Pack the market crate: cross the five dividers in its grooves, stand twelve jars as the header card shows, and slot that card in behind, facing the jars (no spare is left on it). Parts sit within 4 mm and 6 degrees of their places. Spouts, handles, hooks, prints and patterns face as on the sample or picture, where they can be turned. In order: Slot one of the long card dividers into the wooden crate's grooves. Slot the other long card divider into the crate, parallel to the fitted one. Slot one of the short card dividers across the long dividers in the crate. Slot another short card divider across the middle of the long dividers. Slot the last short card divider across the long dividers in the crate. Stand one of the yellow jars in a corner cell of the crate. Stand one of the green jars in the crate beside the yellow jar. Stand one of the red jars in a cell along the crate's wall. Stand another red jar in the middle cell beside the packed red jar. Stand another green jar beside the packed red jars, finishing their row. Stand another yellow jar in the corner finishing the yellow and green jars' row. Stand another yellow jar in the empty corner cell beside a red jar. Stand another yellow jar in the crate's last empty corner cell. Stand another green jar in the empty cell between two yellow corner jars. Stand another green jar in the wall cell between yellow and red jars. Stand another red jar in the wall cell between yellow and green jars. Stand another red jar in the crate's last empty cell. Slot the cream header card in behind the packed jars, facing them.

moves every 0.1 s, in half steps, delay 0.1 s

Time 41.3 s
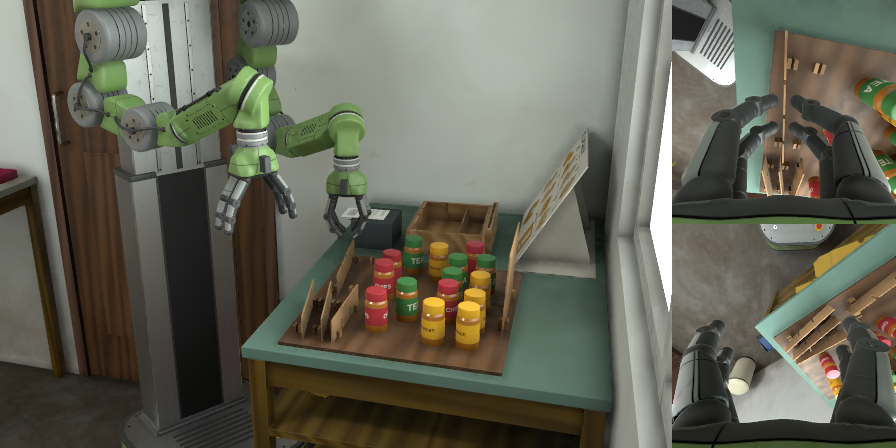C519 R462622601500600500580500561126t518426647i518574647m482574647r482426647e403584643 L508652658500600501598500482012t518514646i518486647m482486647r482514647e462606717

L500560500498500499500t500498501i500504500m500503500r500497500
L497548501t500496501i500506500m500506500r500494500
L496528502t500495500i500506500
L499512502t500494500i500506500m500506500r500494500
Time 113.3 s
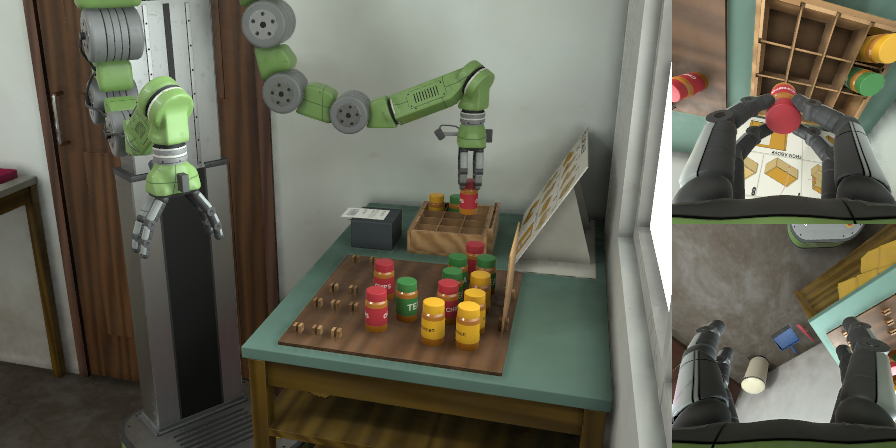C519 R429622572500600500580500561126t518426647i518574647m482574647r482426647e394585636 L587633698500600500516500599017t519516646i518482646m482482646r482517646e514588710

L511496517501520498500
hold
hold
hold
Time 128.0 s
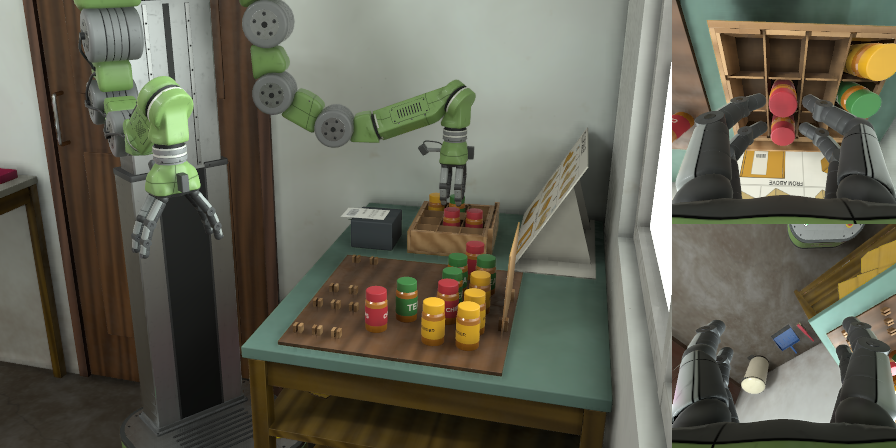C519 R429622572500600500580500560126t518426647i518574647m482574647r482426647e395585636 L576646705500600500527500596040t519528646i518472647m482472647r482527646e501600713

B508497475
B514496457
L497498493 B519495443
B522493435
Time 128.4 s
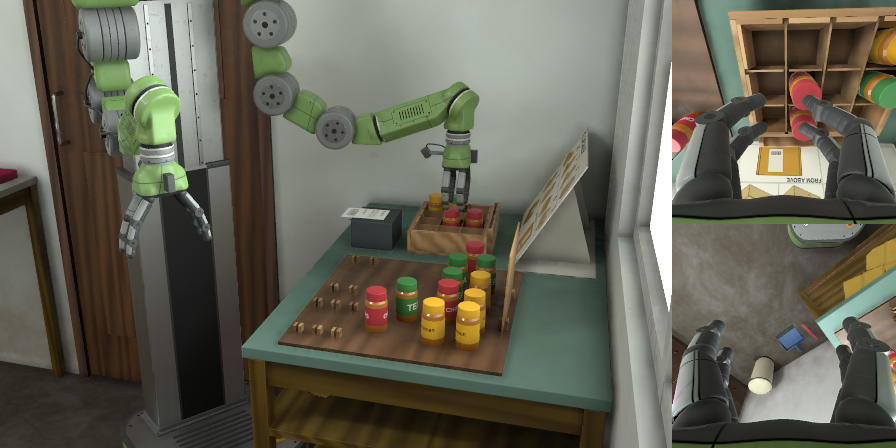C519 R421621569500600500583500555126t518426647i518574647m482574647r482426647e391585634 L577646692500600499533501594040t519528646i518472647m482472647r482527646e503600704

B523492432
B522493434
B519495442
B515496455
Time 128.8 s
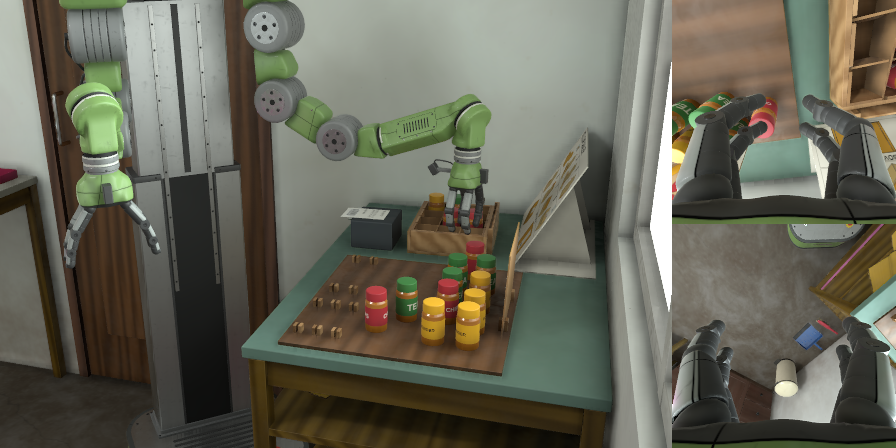C519 R396622558500600500593500536126t518426647i518574647m482574647r482426647e379585630 L574646645500600500553500585040t519528646i518472647m482472647r482527646e504600672

B509497472
B503499488
hold
hold
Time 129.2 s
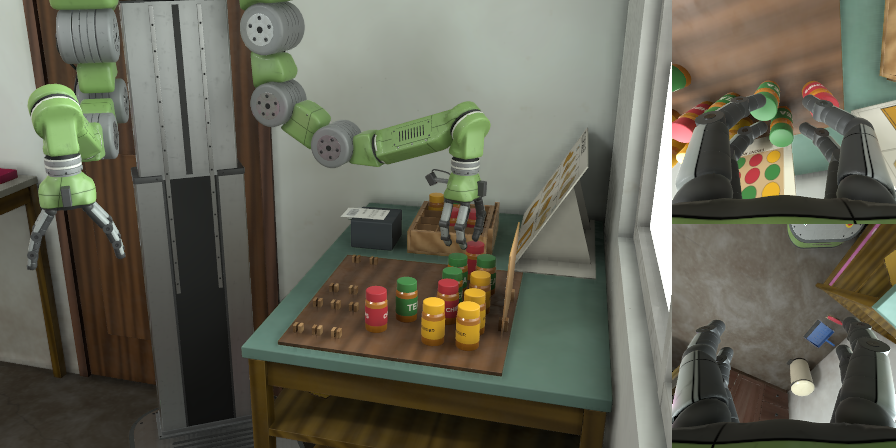C519 R387622557500600500595500530126t518426647i518574647m482574647r482426647e376585629 L570646631500600500558500581040t519528646i518472647m482472647r482527646e503600665

hold
hold
hold
hold
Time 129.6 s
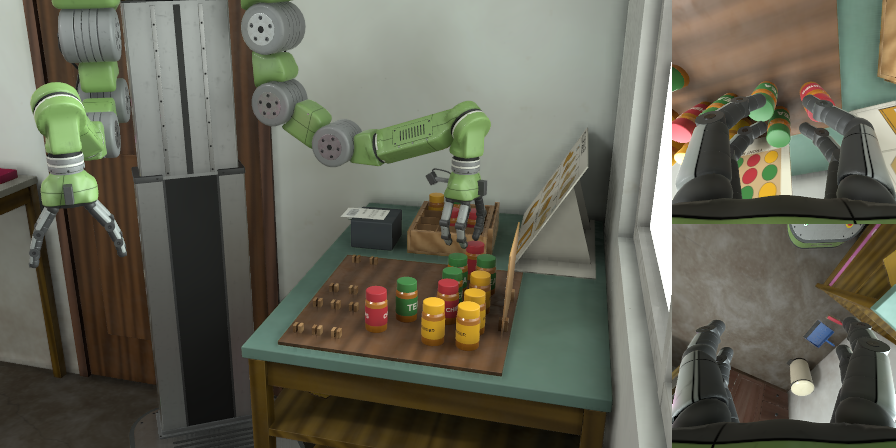C519 R387622558500600500595500530126t518426647i518574647m482574647r482426647e377585629 L571646632500600500558500581040t519528646i518472647m482472647r482527646e503600665

hold
hold
L495494497
L493492488500496500500
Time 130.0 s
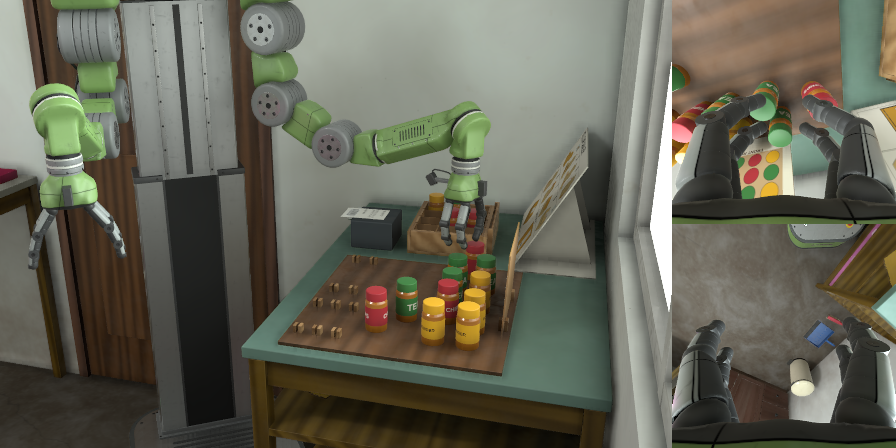C519 R387622557500600500595500530126t518426647i518574647m482574647r482426647e377585629 L571646632500600500558500581040t519528646i518472647m482472647r482527646e503600665

L491492482500486500500
L489496481500476500500
L487498479500470500500
L486498481500468500500
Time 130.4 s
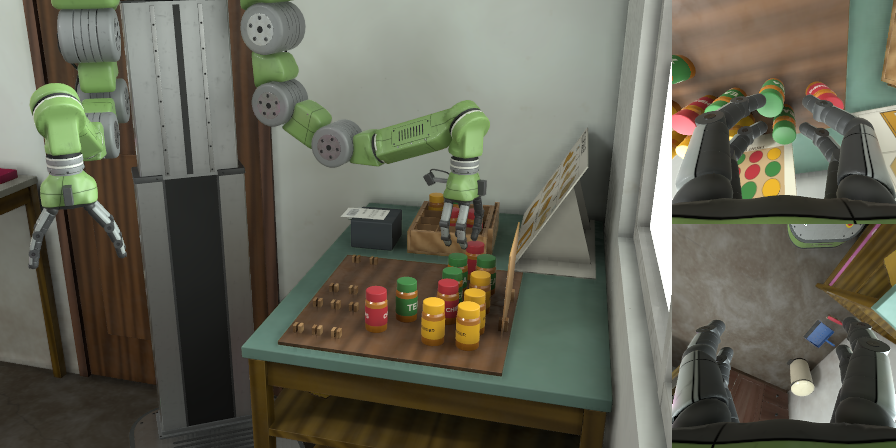C519 R387622557500600500595500530126t518426647i518574647m482574647r482426647e377585629 L569645629500600500551500586040t519528646i518472647m482472647r482527646e503600664

L489498483500468500500
L490498486500472500500
L494498491500482500500
hold
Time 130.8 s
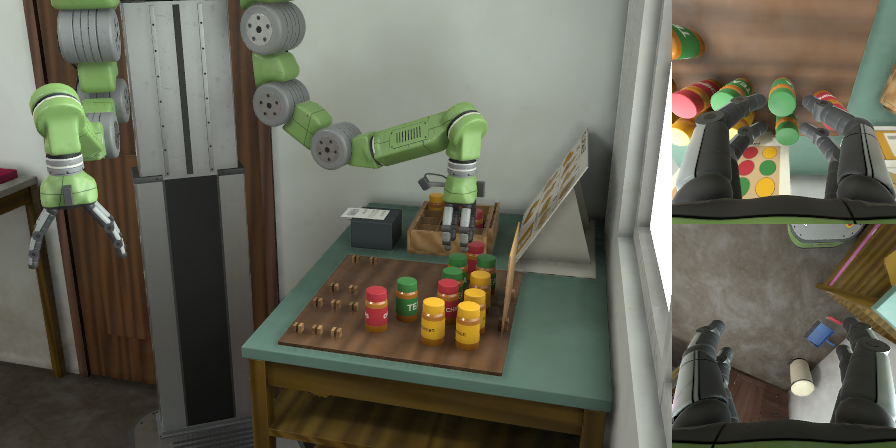C519 R387622557500600500595500530126t518426647i518574647m482574647r482426647e377585629 L567645625500600500531500595040t519528646i518472647m482472647r482527646e503600662

hold
hold
L498512503498500499500
L499526504
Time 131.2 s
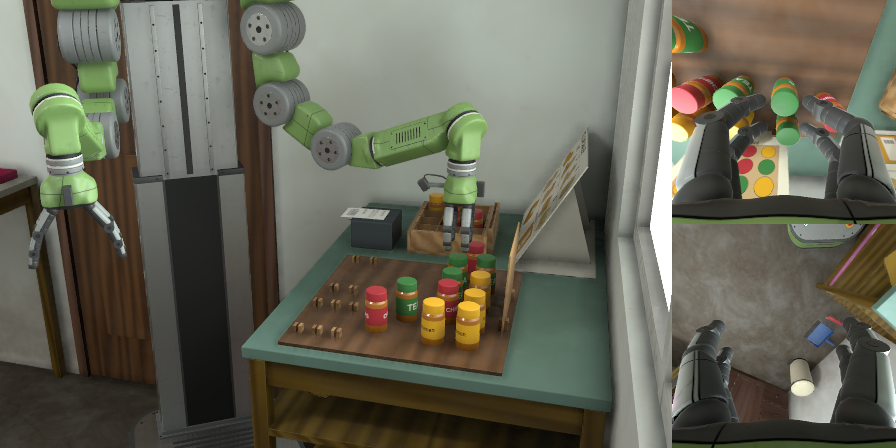C519 R387622557500600500595500530126t518426647i518574647m482574647r482426647e377585629 L567645624500600500527500596040t519528646i518472647m482472647r482527646e503600662

L499540504
L501542503t500498500i500503500m500503500r500498500
L499534502t500492500i500508500m500508500r500493500
L500520500t500489500i500512500m500512500r500489500
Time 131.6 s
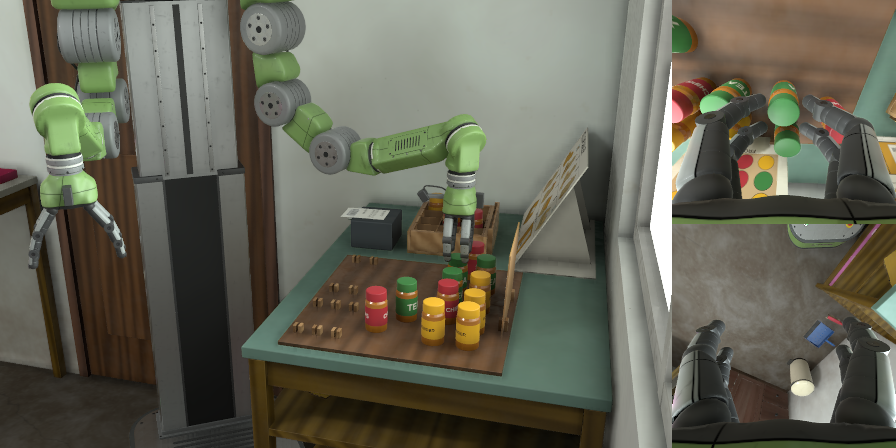C519 R387622557500600500595500530126t518426647i518574647m482574647r482426647e377585629 L567652625500600500527500596039t519527646i518472647m482472647r482527646e502603663

L497508501t500489500i500511500m500511500r500489500
L496504502t500498500i500504499m500504499r500497500
Lt500495497i500509496m500508496r500494497
Lt500490495i500516493m500515493r500487494
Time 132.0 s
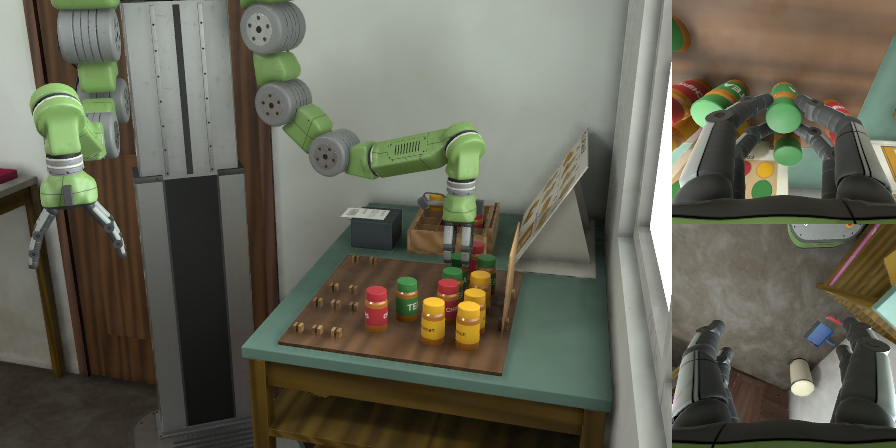C519 R387622557500600500595500530126t518426647i518574647m482574647r482426647e377585629 L568655624500600500527500596023t519519647i518480647m482481647r482519647e501604663

Lt500488495i500518493m500517493r500484493
Lt500493497i500511496m500509497r500491497
hold
Lt499492497i500513495m500510496r500489496
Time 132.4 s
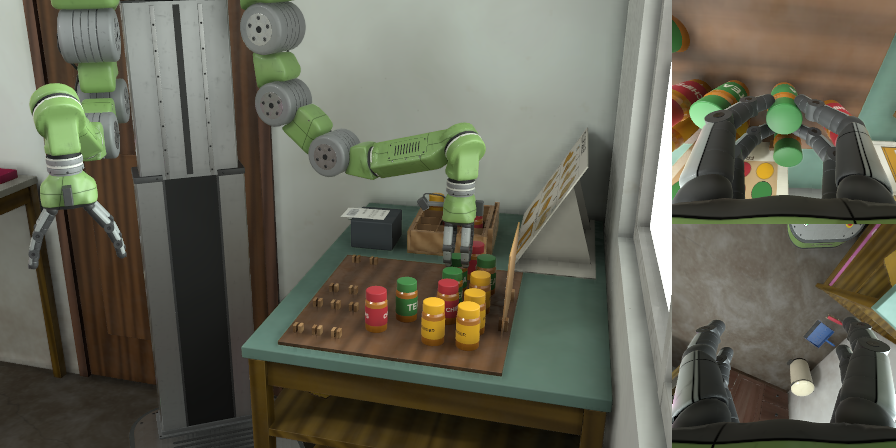C519 R387622557500600500595500530126t518426647i518574647m482574647r482426647e377585629 L567655624500600500527500596021t519519645i518482646m482484645r482518645e501604663

L499496502t499489496i500515494m500513495r500486495
L499486502t499491497i500513495m500511496r500488496
L499468502t500493498i500510497m500508498r500491497
L499438502m500508497
L498416506
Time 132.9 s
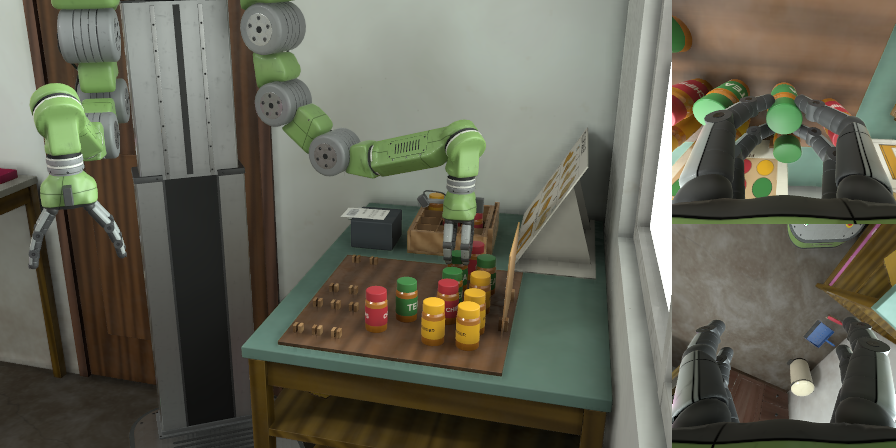C519 R387622557500600500595500530126t518426647i518574647m482574647r482426647e377585629 L567653624500600500527500596021t519519645i518482646m482483645r482517645e501604663

L497410519t499491497i500513495m500511496r500489496
L496420538t499490496i500515494m500512495r500487495
L494438566t499489495i500517493m500514494r500485494
L493454589
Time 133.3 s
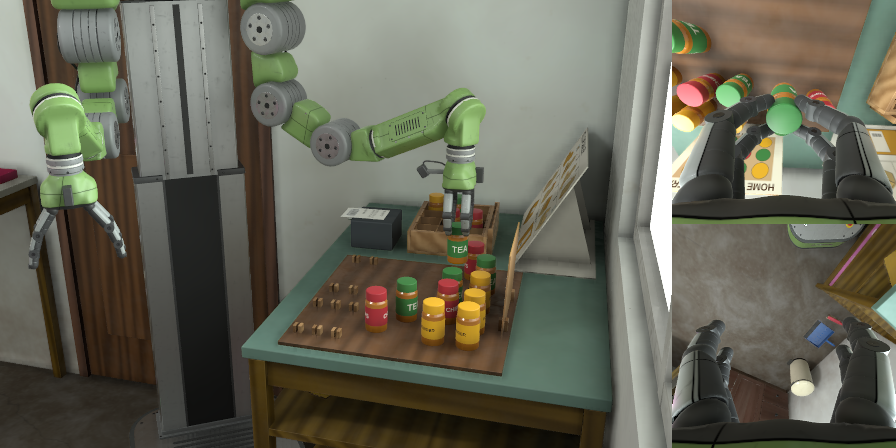C519 R387622557500600500595500530126t518426647i518574647m482574647r482426647e377585629 L567635630501600499527500596020t519518645i518482646m482483645r482517645e502596665

L493470604t500489496m500514495
L494482609
L493492611
L493498611
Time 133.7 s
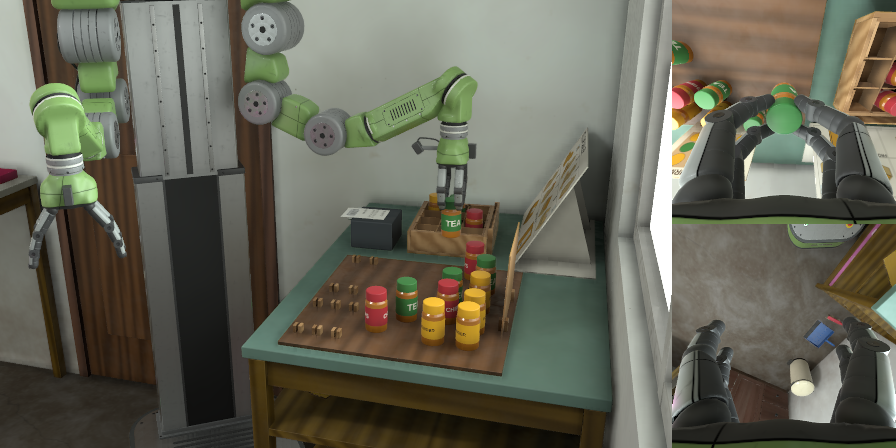C519 R387622557500600500595500530126t518426647i518574647m482574647r482426647e377585629 L566630648501600499527501596020t519518645i518482645m482484645r482517645e498594672

L492500610
L492500610
L493500611
L493502611
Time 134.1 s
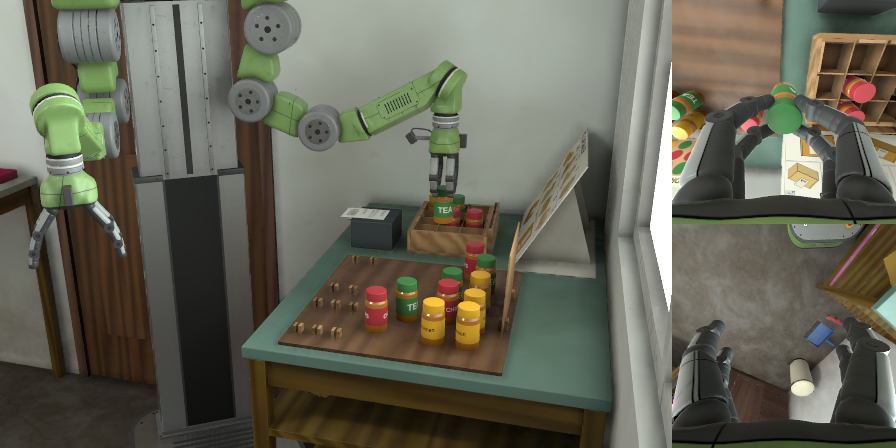C519 R387622557500600500595500530126t518426647i518574647m482574647r482426647e377585629 L564629673500600499527501596020t519518645i518482646m482484645r482517645e492593681

L493504611
L492508610
L494510607
L494512595
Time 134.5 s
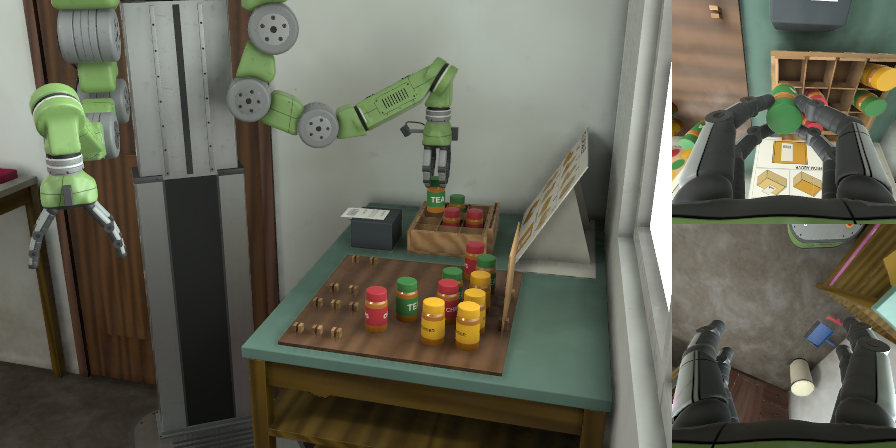C519 R387622557500600500595500530126t518426647i518574647m482574647r482426647e377585629 L563631693500600499527501596020t519518645i518482646m482484645r482517645e491593685

L496512572
L496508545
L497504522
hold
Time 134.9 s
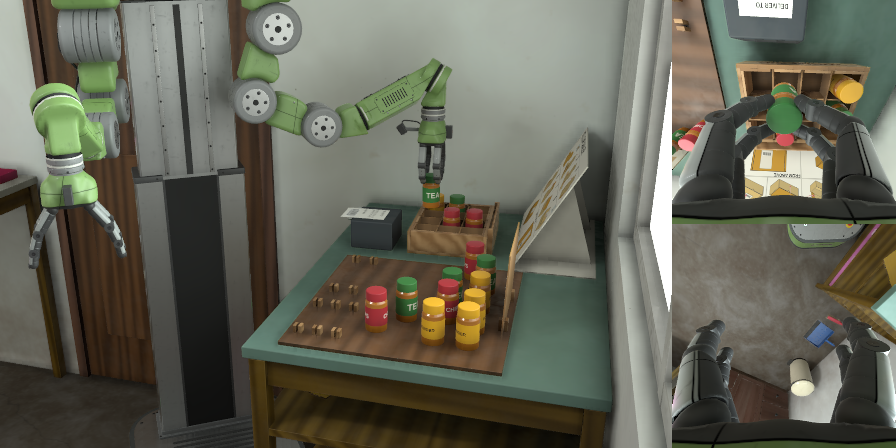C519 R387622557500600500595500530126t518426647i518574647m482574647r482426647e377585629 L562633709500600499527501596020t519518645i518482646m482484645r482517645e492594689

hold
hold
L497512501
L498530499
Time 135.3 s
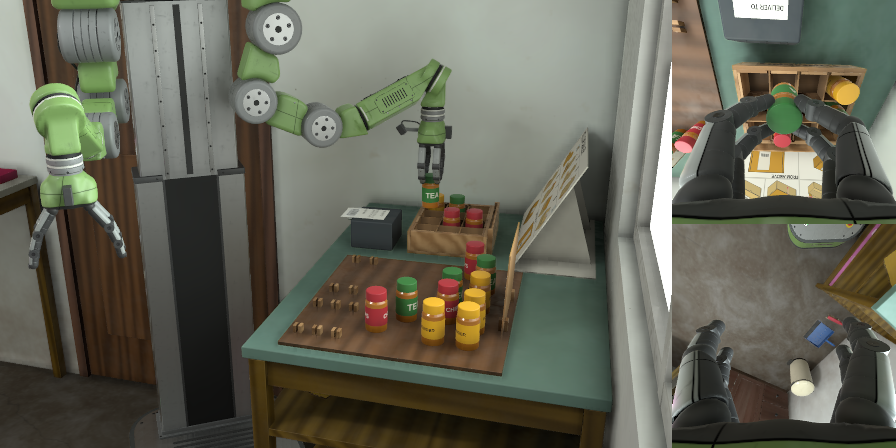C519 R387622557500600500595500530126t518426647i518574647m482574647r482426647e377585629 L562633709500600500527500596020t519518645i518482646m482484645r482517645e492594689

L498556499
L497574501
L497576501
L497564501
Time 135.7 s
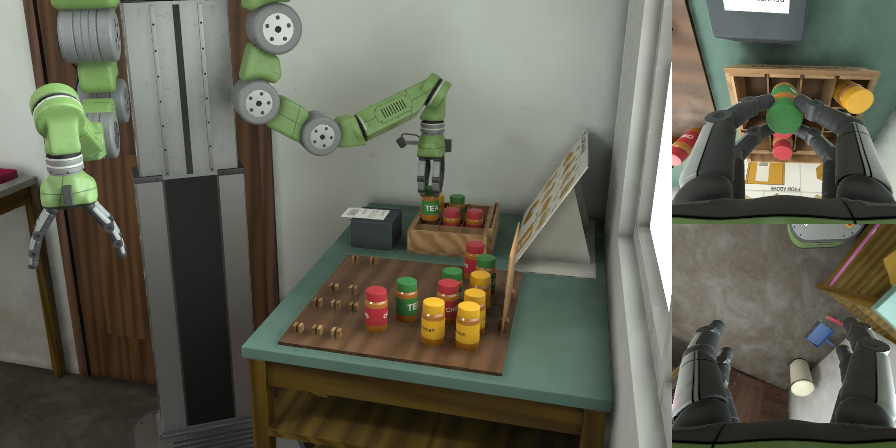C519 R387622557500600500595500530126t518426647i518574647m482574647r482426647e377585629 L562646709500600500527500596020t519518645i518482646m482484645r482517645e490602689

L497542501
L499526502
L499514502
L496508502t499492497i501513495m501510496r501489496
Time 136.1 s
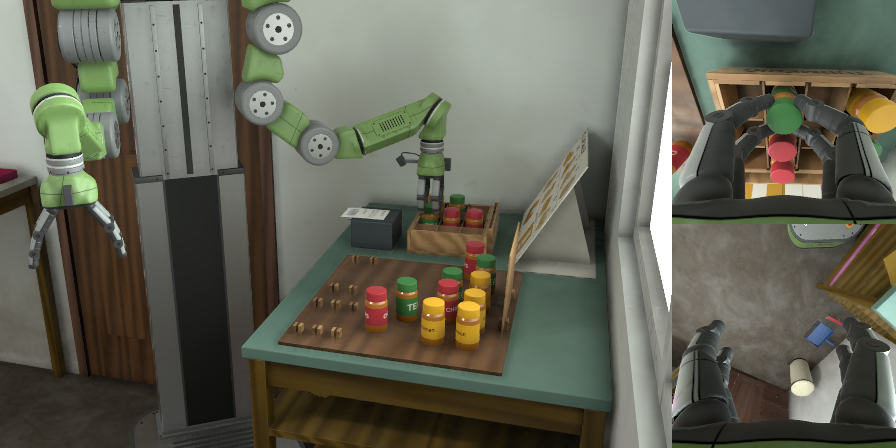C519 R387622557500600500595500530126t518426647i518574647m482574647r482426647e377585629 L563654709500600500527500596020t519518645i518482646m482484645r482517645e489605688

Lt500497499i500504499m500503499r500496499
L497498501t500501500i500499500m500499500r500501500
Lt500501500i500499500m500499500r500501500
Lt500502500i500499500m500499500r500502500
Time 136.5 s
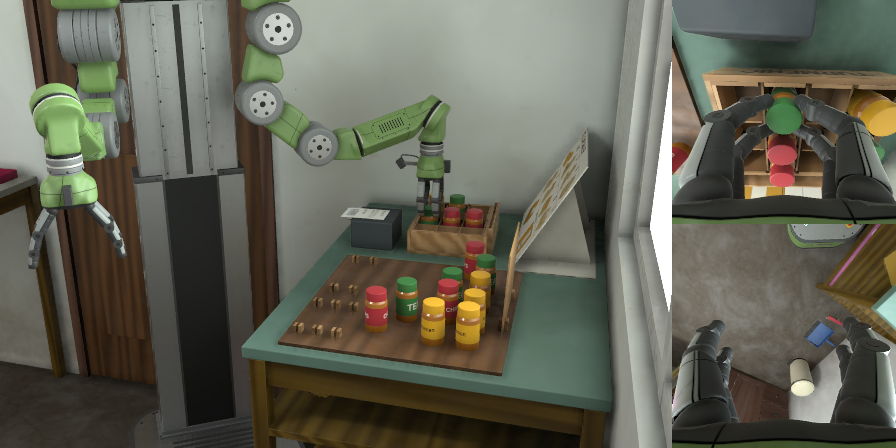C519 R387622557500600500595500530126t518426647i518574647m482574647r482426647e377585629 L562655709500600500527500596023t519519646i518481646m482482646r482518645e489605688

Lt500502500i500498500m500498500r500502500
Lt500506500i500494500m500493500r500506500
Lt499508501i500492501m500490501r500509501
Lt499506501i500493501m500491501r500507501
L499496502m500495501
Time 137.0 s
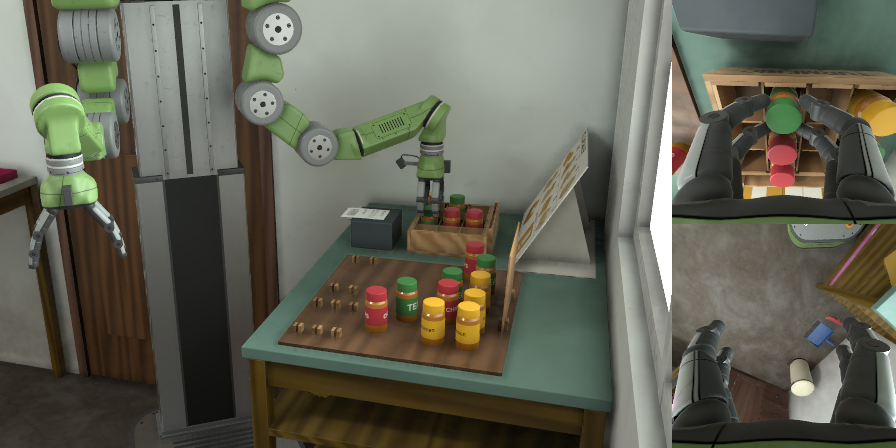C519 R387622557500600500595500530126t518426647i518574647m482574647r482426647e377585629 L562655709500600500527500596036t519527646i518474646m482475646r482525646e489605688

L499484502i500499500m500499500
L499468502
L498456496
L500452486
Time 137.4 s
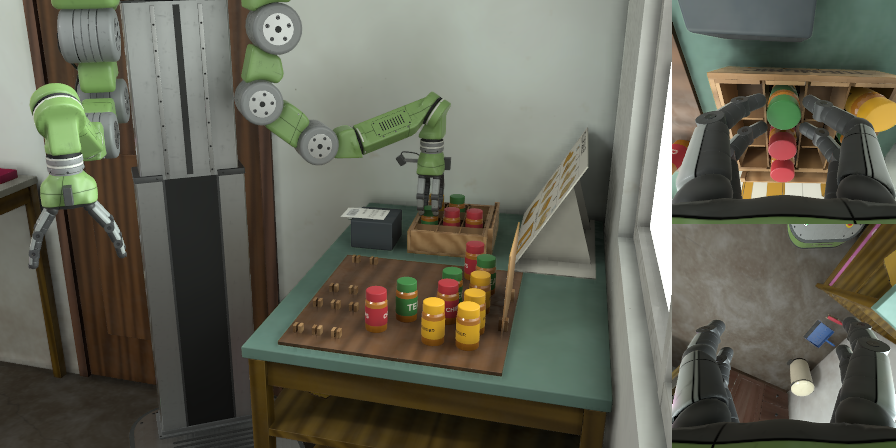C519 R387622557500600500595500530126t518426647i518574647m482574647r482426647e377585629 L562652709500600500527500596040t518528646i518472647m482472646r482527646e489604688

L503464456
L506480427
L508492402
L508496390
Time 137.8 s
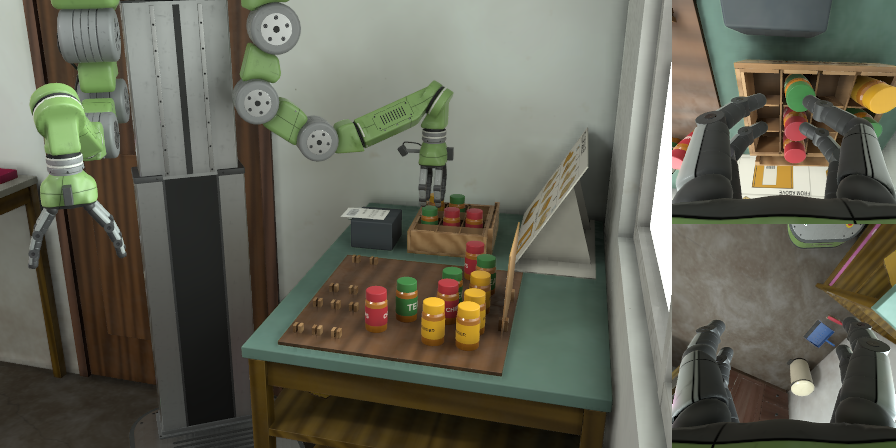C519 R387622557500600500595500530126t518426647i518574647m482574647r482426647e377585629 L563645700500600500527500596040t518528647i518472647m482472646r482528646e490602686

L508498387
L511498387
L511500387
L509498389
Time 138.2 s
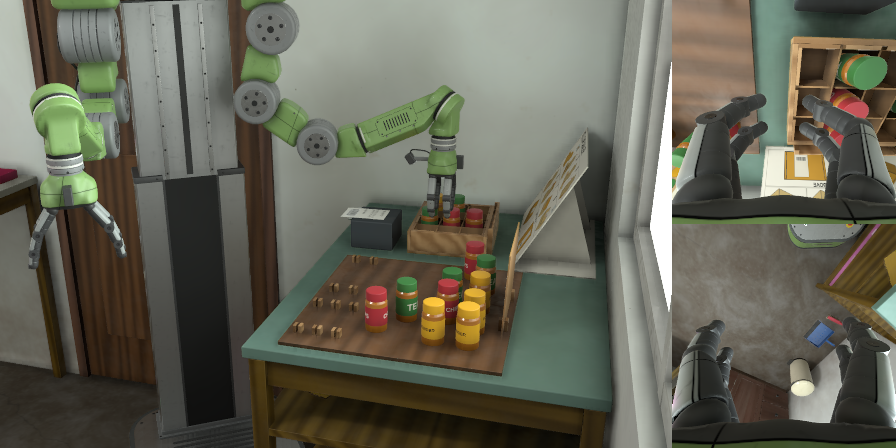C519 R387622557500600500595500530126t518426647i518574647m482574647r482426647e377585629 L566645674500600501527499596040t518528647i518472647m482472646r482528646e493603679

L508498387
L509498389
L511498387
L511498387
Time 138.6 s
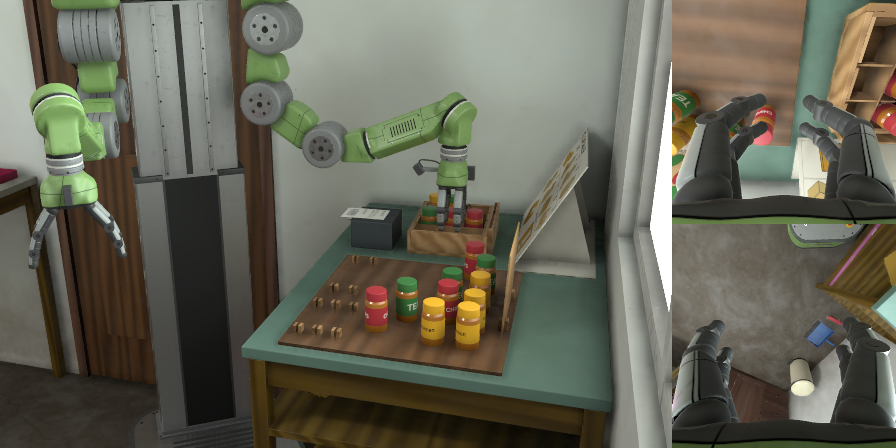C519 R387622557500600500595500530126t518426647i518574647m482574647r482426647e377585629 L568645653500600501527499596040t518528647i518472647m482472646r482528646e497602674

L509498386
L508498387
L509498389
L509498389
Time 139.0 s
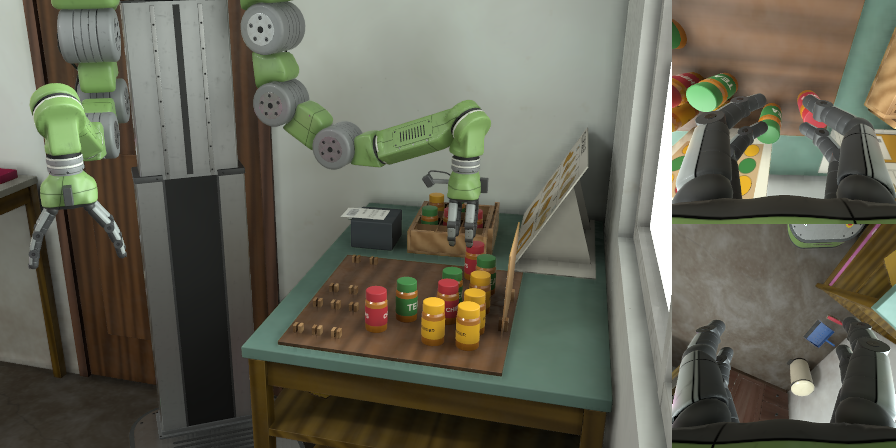C519 R387622557500600500595500530126t518426647i518574647m482574647r482426647e377585629 L571645629500600501527499596040t518528647i518472647m482472646r482528646e504600663

L510496391
L510496398
L508496423498500499500
L503498452
